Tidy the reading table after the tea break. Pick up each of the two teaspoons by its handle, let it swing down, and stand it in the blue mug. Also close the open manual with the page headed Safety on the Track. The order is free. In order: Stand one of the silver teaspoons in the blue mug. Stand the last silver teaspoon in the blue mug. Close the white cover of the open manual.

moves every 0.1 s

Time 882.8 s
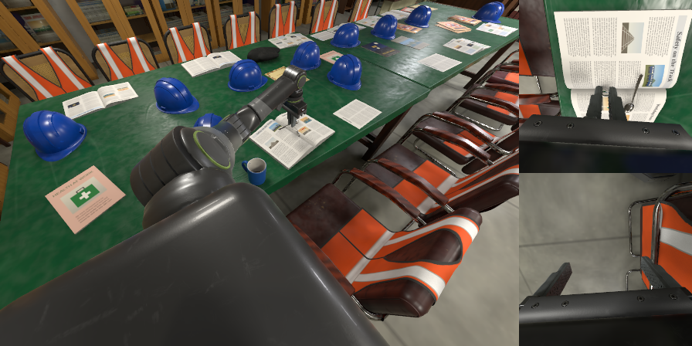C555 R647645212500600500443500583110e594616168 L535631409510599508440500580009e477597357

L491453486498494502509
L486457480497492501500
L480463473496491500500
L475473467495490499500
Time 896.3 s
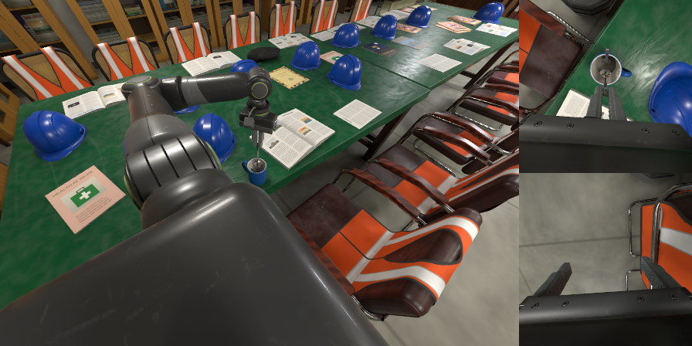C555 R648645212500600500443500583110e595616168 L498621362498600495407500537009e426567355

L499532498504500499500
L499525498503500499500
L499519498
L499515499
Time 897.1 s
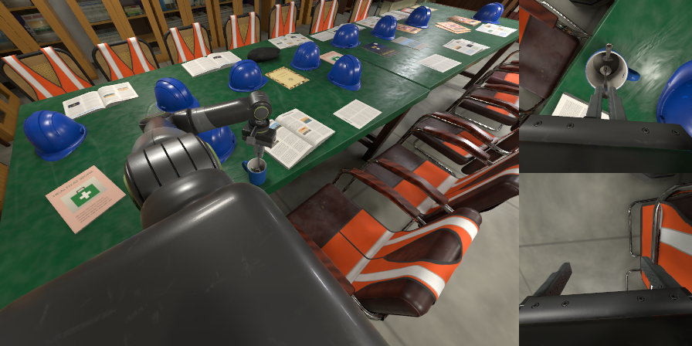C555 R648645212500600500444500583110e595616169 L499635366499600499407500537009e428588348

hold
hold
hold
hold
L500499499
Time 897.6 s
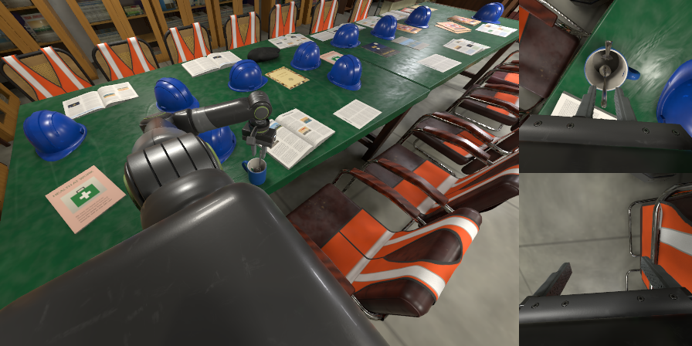C555 R648645212500600500443500583110e595616168 L499635366499600499407500537028e429589348

hold
hold
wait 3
L500499499
hold
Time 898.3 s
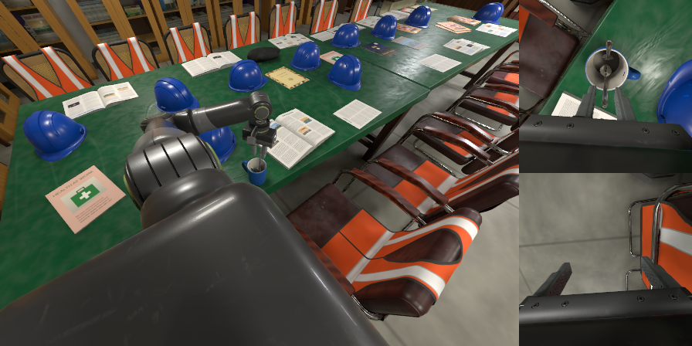C555 R648645212500600500444500583110e595616168 L499635366499600499407500537028e429589348

hold
hold
L499488498
L500477498
L511476505499497500500
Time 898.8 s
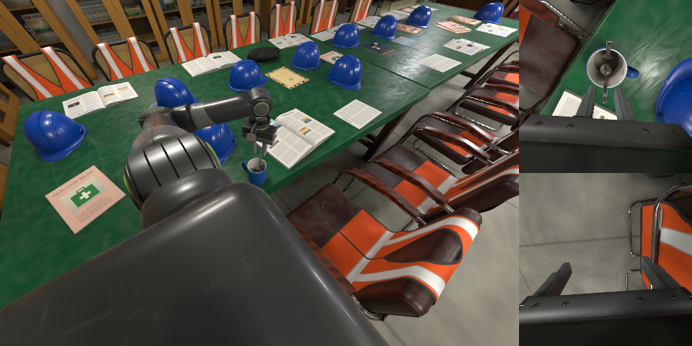C555 R648645212500600500443500583110e595616168 L499631365499600499407500537028e429584350

L524481515499494500500
L534490525499493499500
R500500500 L540499530498492497500
L542503530498491496500
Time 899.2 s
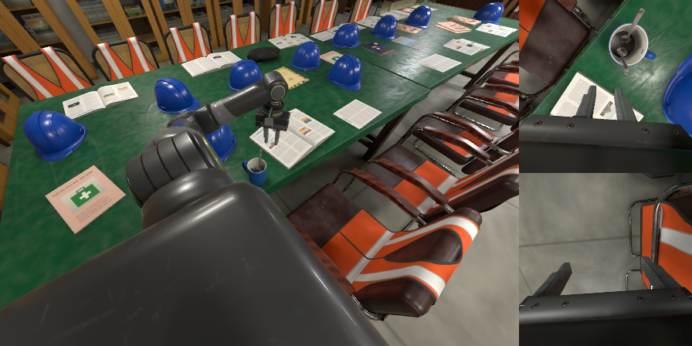C555 R648645212500600499444500583110e595616169 L511626374501600497404502529028e447594354

L542504530500491495500
L541505531500491496500
L540508531500491499500
L535520526499493504500
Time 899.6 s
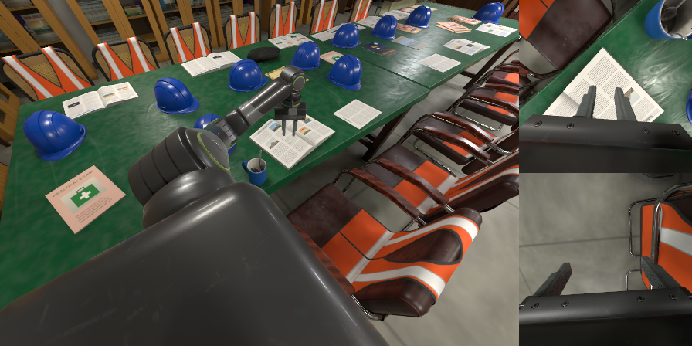C555 R647645212500600500443500583110e595616168 L532629389507600494401507514028e471600355

L527533520499496507500
L517542513500498505500
L509543507
L504535504501500500500
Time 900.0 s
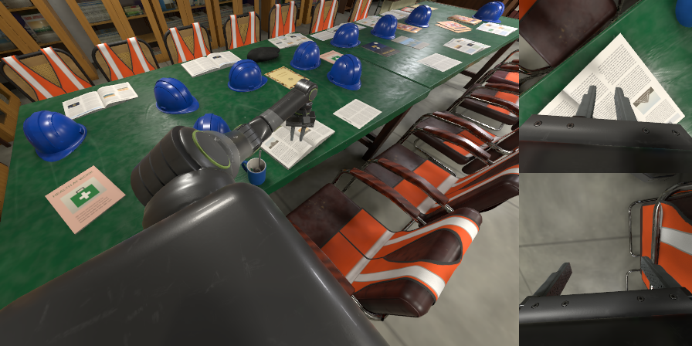C555 R647645212500600500443500582110e594616168 L540645396500600492400500510028e487603351

L502525503
L501513502
hold
hold
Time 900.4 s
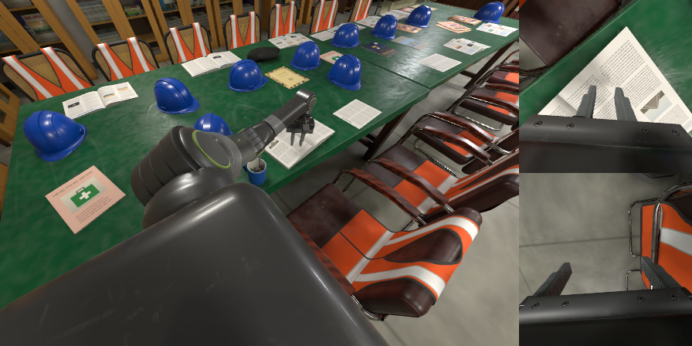C555 R647645212500600500444500583110e594616168 L542652397500600492400500510028e489605350

L498499499
L498501499
L498508499
L499515499501500501500
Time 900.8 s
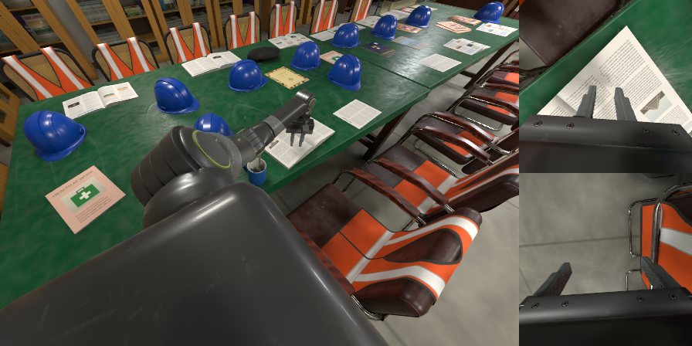C555 R647645212500600500443500583110e594616168 L541654397500600493400501510028e489605349

L499516499
L500512499
L503506496
L508506493
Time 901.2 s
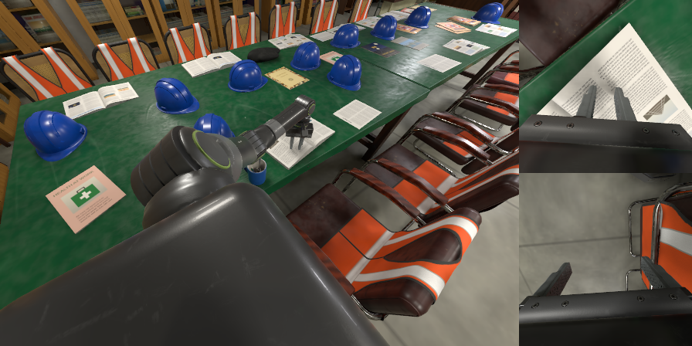C555 R647645212500600500443500583110e595616169 L542658397499600494400500510028e490606349

L516506489
L521505486
R500500500 L523505484
L523505484
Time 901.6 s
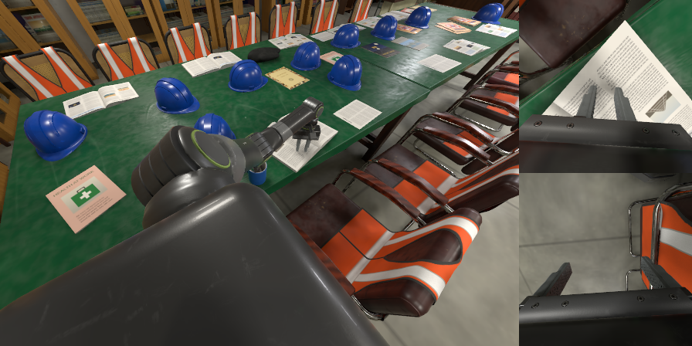C555 R648645212500600500444500583110e595616169 L550658393499600495400500509027e497607346

L518505486
L512504489
L506498492
R500499500 L502489495
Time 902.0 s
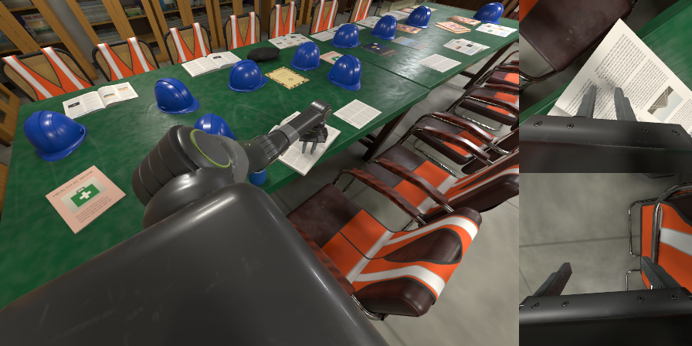C555 R647645212500600500444500583110e595616169 L555658389499600494400500509028e501607344

L500474497
L499462498501500499540
R498499498 L501465495506496499540
L504474490510492498540
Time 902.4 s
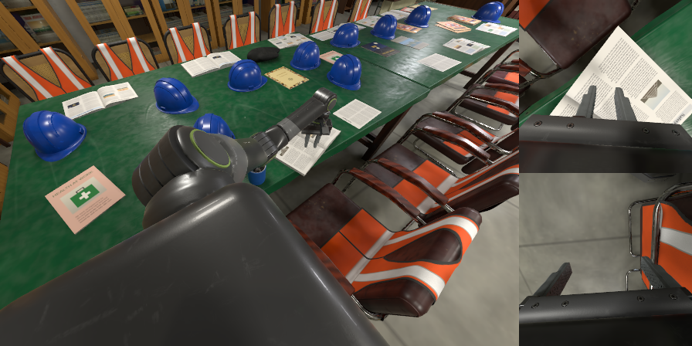C555 R647645212500600500443500582110e594616168 L556645388500600498400500507028e499606345

L506485488512489498540
R500499500 L507493488513488498540
L507498488514489498530
L507498488514489497500
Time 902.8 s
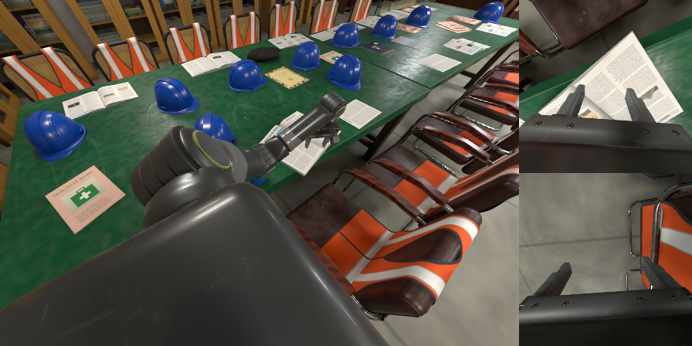C555 R647645212500600500443500582110e594616168 L559641383502598518400504491071e499613338

L506497487514489497500
L506497487514489498500
L507498488514489498500
L507498488514489498500
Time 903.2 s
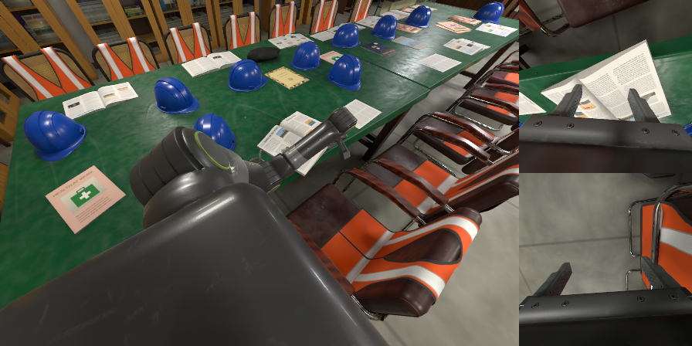C555 R647645212500600500443500583110e594616168 L562640378501592539404511475072e503621326

L506498488514489497500
L506497488514488497500
L506497488514488498500
L506498488514489498500
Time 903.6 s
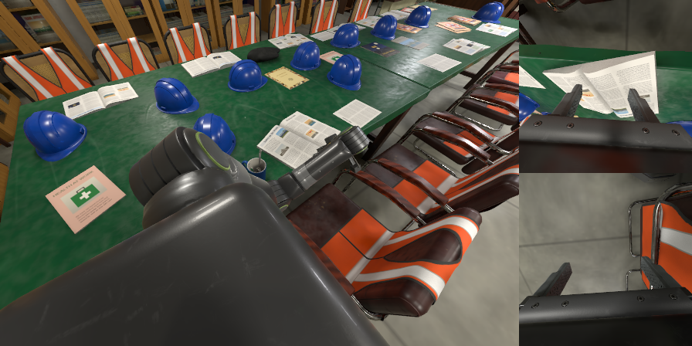C555 R647645212500600500444500583110e594616168 L565639372496582557410522462072e509625311

L506498489514490498500
L505498490512490498500
L503498493509492498500
L502499495507495499500
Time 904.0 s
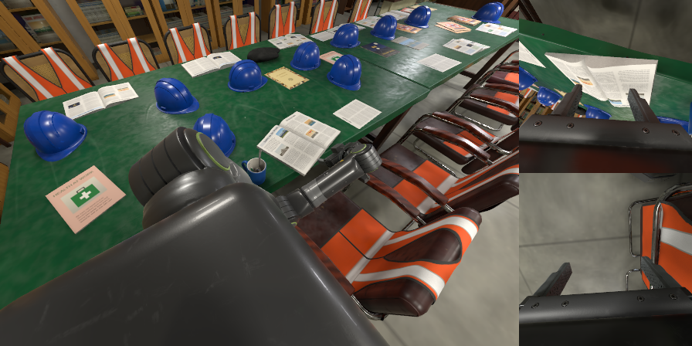C555 R647645212500600500444500583110e594616169 L568638368489571570417532454072e513627300

R498499501
L499500499501499500500
hold
hold
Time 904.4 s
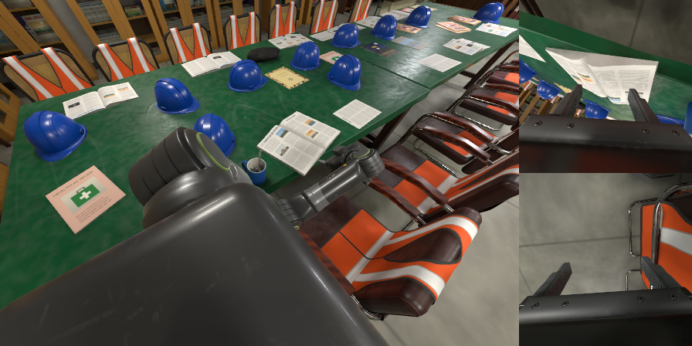C555 R647645212500600500443500582110e594616169 L569638367487568572418533453072e514627297

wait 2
L498499501
hold
L498500501
hold
L499500500
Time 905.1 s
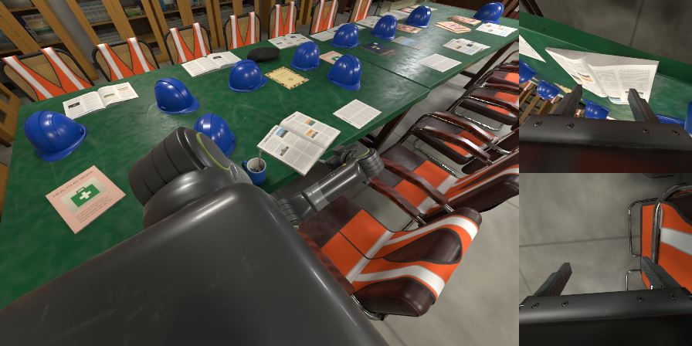C555 R647645212500600500443500583110e594616169 L568638368487568572418533453072e514627298

hold
R499500500 L499501500
R499506500e501507502 L499506500e501507502
R498514500e501515502 L499514500e501515502
R498520500e501520502 L499520500e501520501
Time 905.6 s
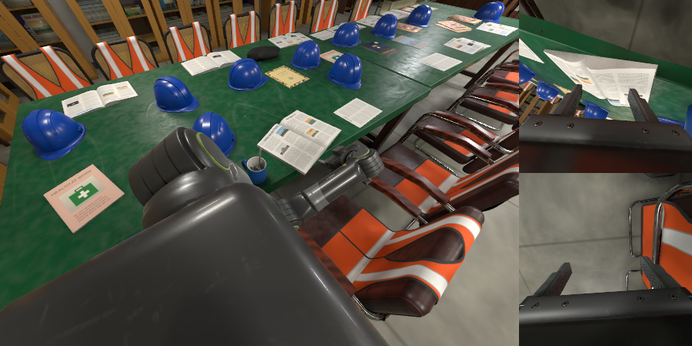C555 R647646212500600500444500583110e594616169 L569638368487568572418533453072e514627298

R499524500e499522503 L499524500e500521501
R499523500e499522503 L498524500e500521501
R499521500e500521503 L498522500e500520501
R499519501e501520502 L499520500e501519502
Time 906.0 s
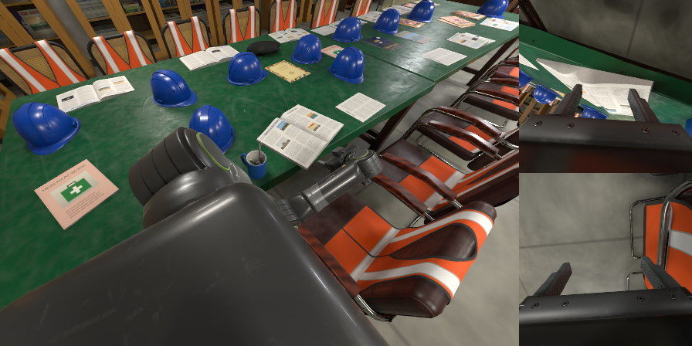C555 R647647212500600500444500583110e594617169 L568640368487568572418534453072e514627297

R498518501e501520502 L499519500e501519502
R499518500e501520502 L499518500e501519502
R499519500e501520502 L499519500e501519502
R499519500e501520502 L499520500e501519502
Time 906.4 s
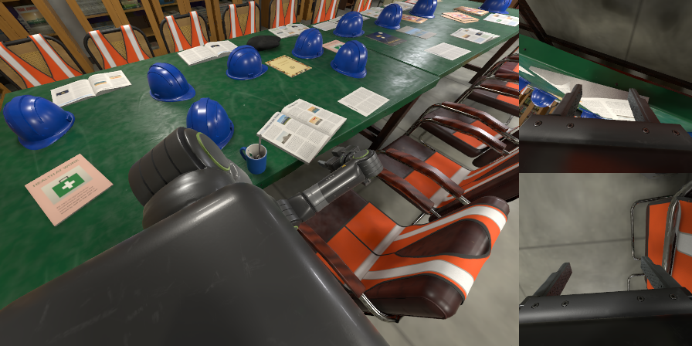C555 R647647212500600500444500583110e594617169 L569640367487568572418534453072e514627297

R499517500e501519502 L499518500e501519502
R499512500e503517501 L498513500e502518503
Re503510502 Le502510503
L499500501
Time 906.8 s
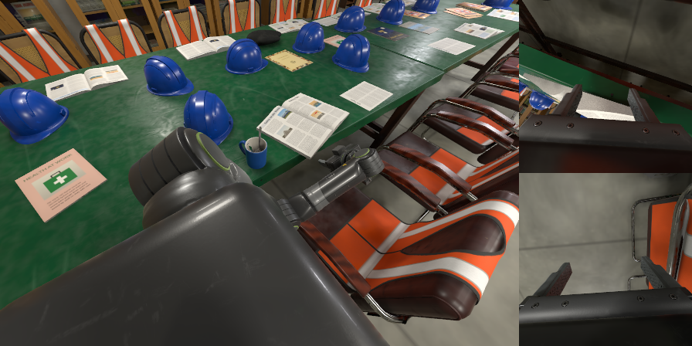C555 R647645212500600500443500582110e594616169 L568638367487568572418533454072e514627298

hold
R498500500
hold
L498501500
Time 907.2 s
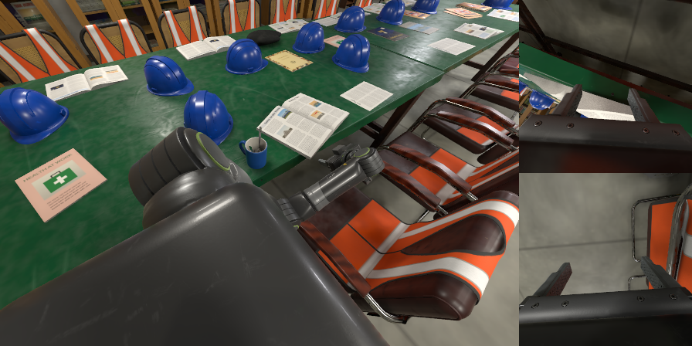C555 R647645212500600500443500583110e595616169 L569638368487568572418534454072e514626298

L495506505500501500500
L492511511501502501500
L489513514501502501500
L487512515
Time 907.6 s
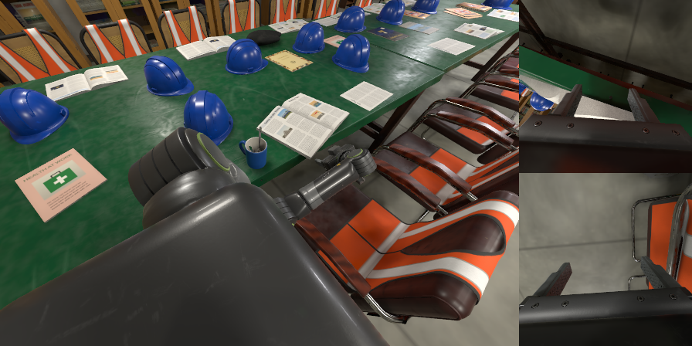C555 R647645212500600500444500583110e594616169 L566641371488568573417533455072e510628300

L487509513500501500500
L488505510
L492502505
hold
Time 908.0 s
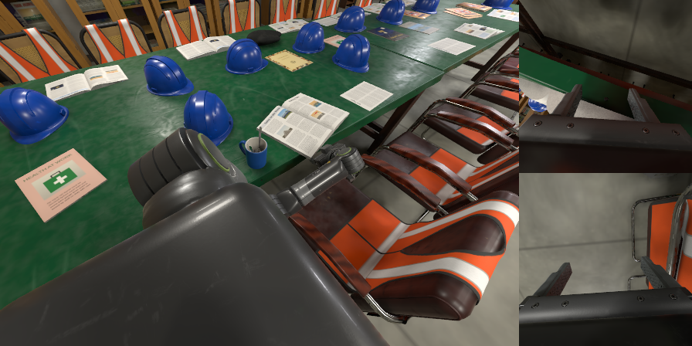C555 R647645212500600500443500582110e595616169 L562645376488567573416533456072e506629303

L499499500
hold
hold
L499493500501500500500
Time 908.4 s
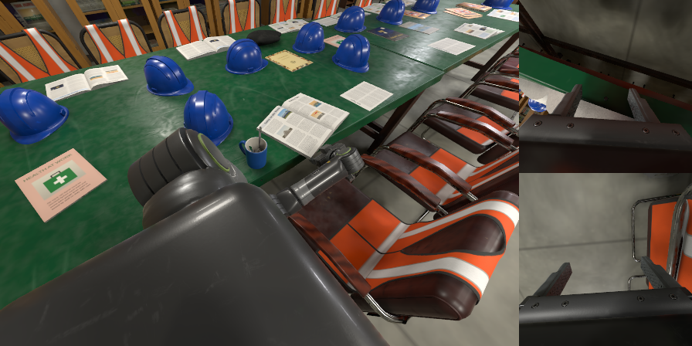C555 R647645212500600500444500583110e595616169 L561645376488568573416533456072e506629303

L498484500
L497476500502500501500
L495470501503501502500
L493464505505501504500
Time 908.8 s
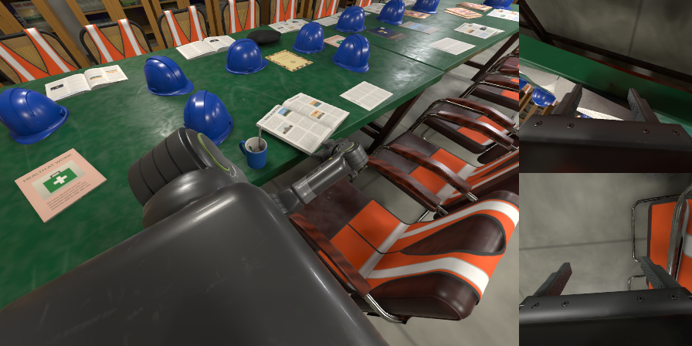C555 R647645212500600500443500583110e594616169 L560635376488565575416533458072e507629304

L492458510506500507500
R499499500 L496455515506499510500
L501454519506498511500
L508455522505498510500
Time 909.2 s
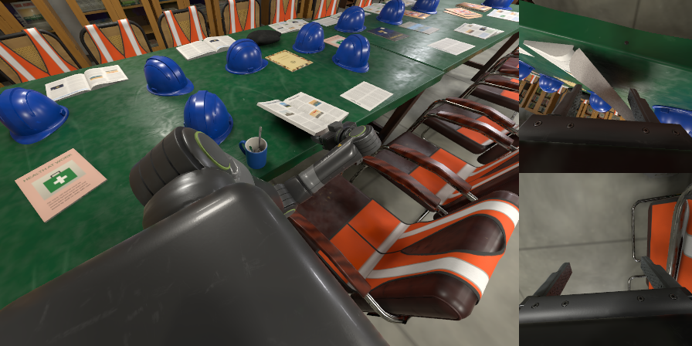C555 R647645212500600500443500583110e594616169 L559617382479556580412525459072e514623311

L515458524503499507500
L521464525501502502500
L523471524499505498500
L517481528500506496500
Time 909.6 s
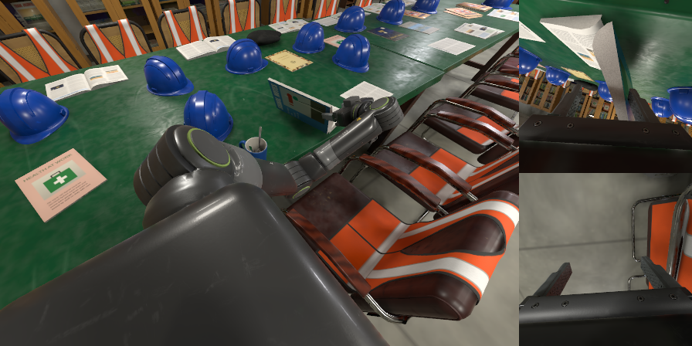C555 R647645212500600500443500583110e594616168 L568601392478554582410522462072e523610323

L510491532501506497500
L505500533500505501500
L503506530499503506500
L503509522498501511500
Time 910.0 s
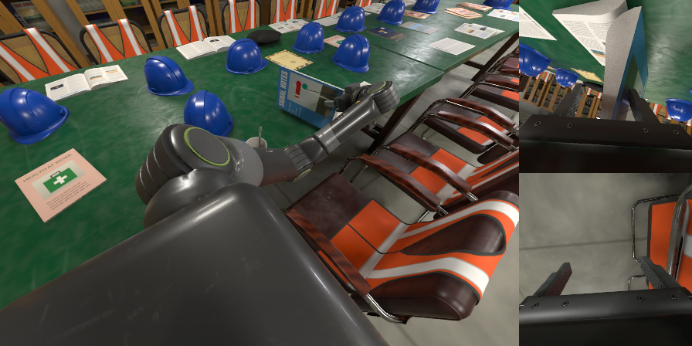C555 R647645212500600500444500583110e595616168 L572599404483553583408522467072e523604332

L503510515498500514500
L503509511499501516500
L503510510500502518500
L504509511501504517500
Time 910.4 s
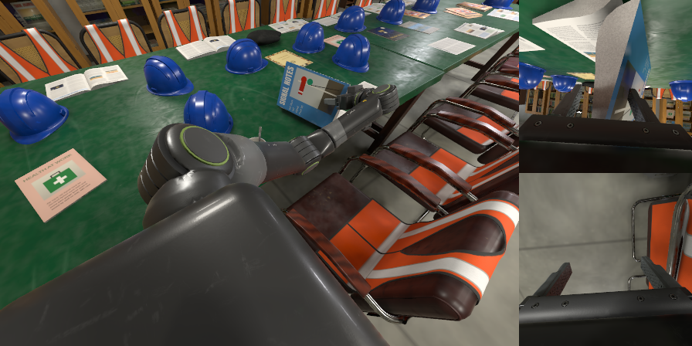C555 R647645212500600500443500582110e594616168 L574604412470549582405496468072e528598333

L505507512502507516500
L506506512502509516500
L506505512501510515500
L506504512500511514500
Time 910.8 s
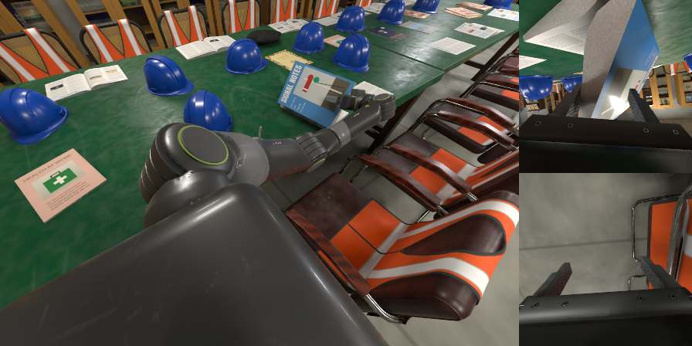C555 R647645212500600500443500583110e594616168 L577607418470539587406473479073e531595333

L506503512500512514500
L507503511499512514500
L507502510499512514500
L508502509498512514500
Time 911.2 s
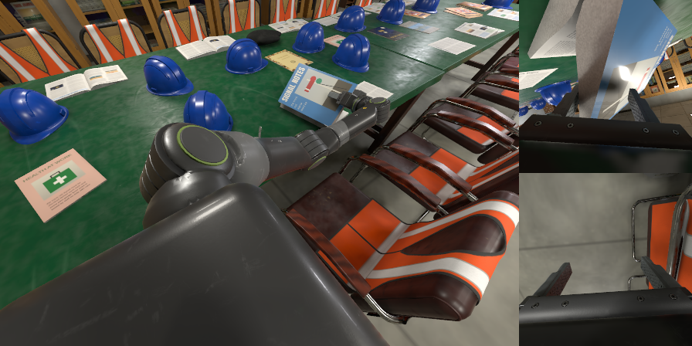C555 R647645212500600500443500582110e594616168 L581609423478534591412453496073e531593333

L507502509498512514500
L507502508498512514500
L506502507499511514500
L506502507499512514500
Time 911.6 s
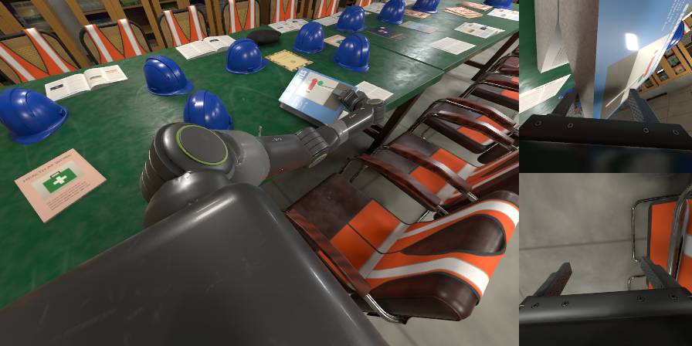C555 R647645212500600500443500582110e594616168 L586611426487533593425435512073e531592334

L507502506499512513500
L506503505500512513500
L506502505500512514500
L506503504501512514500
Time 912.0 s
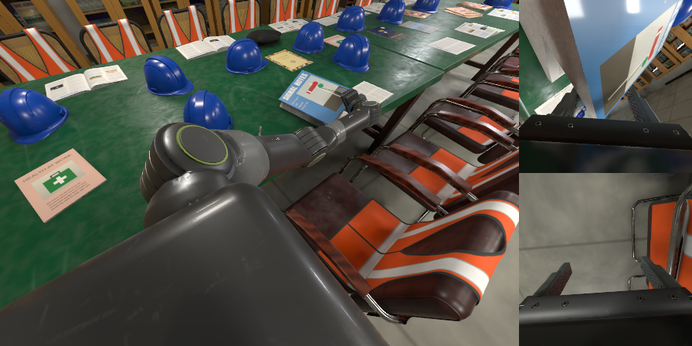C555 R647645212500600500443500582110e594616168 L590614429497533595444421525073e531592335

L507503502501512513500
L505504501501511512500
L504503501501510511500
L504503500502509510500
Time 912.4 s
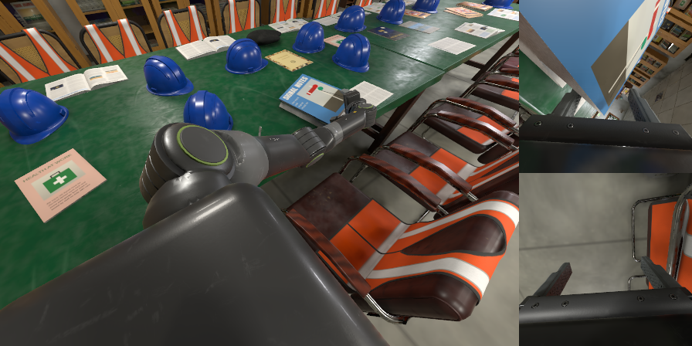C555 R647645212500600500443500582110e594616168 L593617430507531595465412532073e529593335

L504502500502509509500
L503501499501508507500
L502500499501506506500
L501500499501505506500
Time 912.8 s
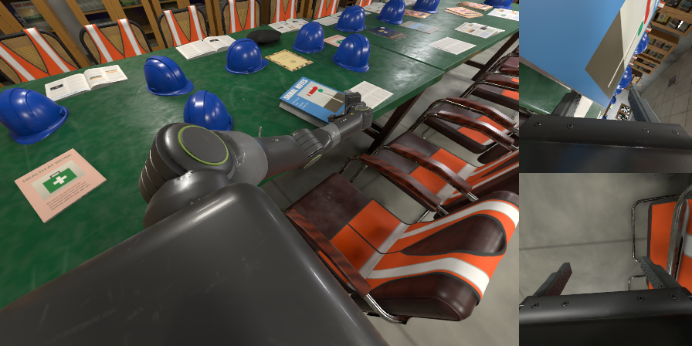C555 R647645212500600500443500583110e594616168 L596619430514531594479408533073e529594335

L501500499501506505500
L501501499501505505500
L500501499501504504500
L500500498501504503500
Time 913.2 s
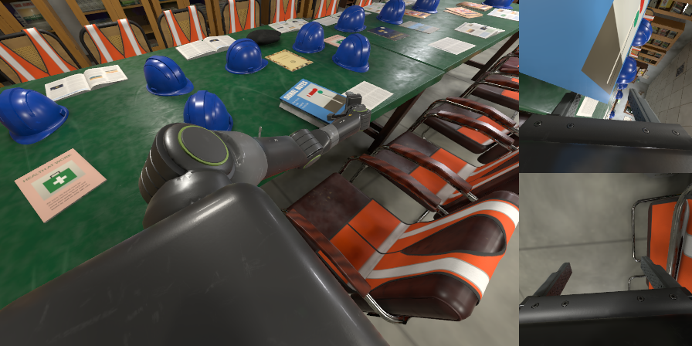C555 R647645212500600500443500583110e594616168 L598620430519531593489406533073e528595335

L500500498501504503500
L500500498500503504500
L500499498500503504500
L501499498501503503500
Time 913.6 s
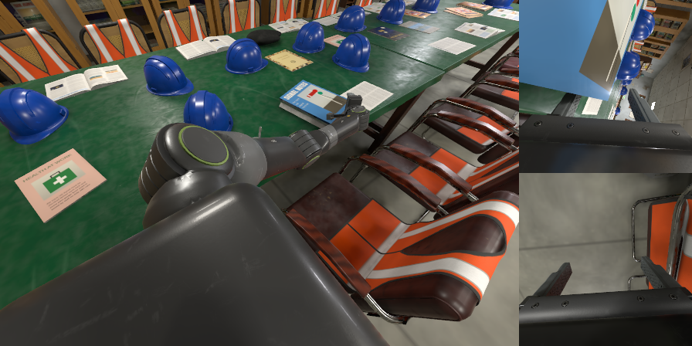C555 R647645212500600500443500583110e594616168 L599621430522531592496406533073e527595335

L500500498501503502500
L500500498500503502500
L499500498500503503500
L499500498
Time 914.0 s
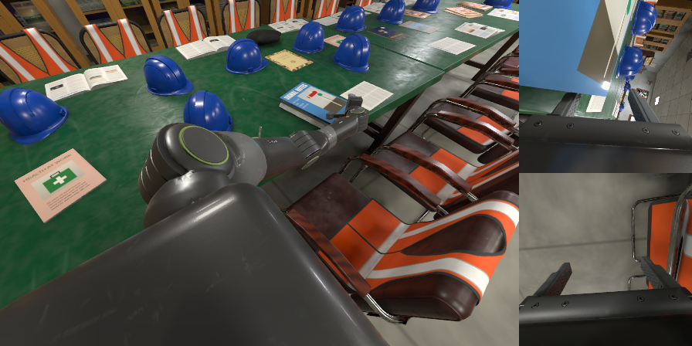C555 R647645212500600500443500583110e594616168 L600622429525531592500405532073e527596335

L499500498501502502500
hold
hold
hold
